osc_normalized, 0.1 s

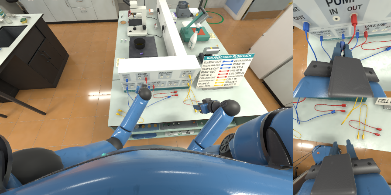R 378 -358 1028, 47 14 -87, 29 -96 0, 28. L 577 -5 978, 69 8 -72, -18 -95 -27, 14. Base. Camera 97 -5 1670, 50 -4 -87, -8 -100 0

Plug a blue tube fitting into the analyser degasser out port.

[0.000, 0.000, 0.000, 0.000, 0.000, 0.000, 0.39, 0.039, 0.111, -0.126, 0.072, 0.012, 0.081, 1.00, 0.000, 0.000, 0.000]
